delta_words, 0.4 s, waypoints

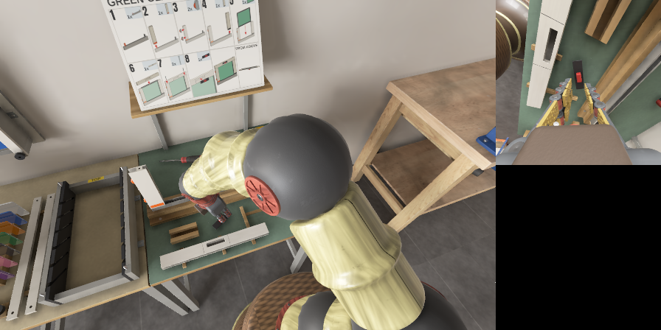R -91 788 405, 15 97 20, -71 -3 70, 28. Base. Head -19 52. Camera 863, 0 78 62, 100 0 0

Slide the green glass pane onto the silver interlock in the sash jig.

R right 70 up 58 away 38 tipaway 2 cw 25 tipleft 13 open 6 B500500500
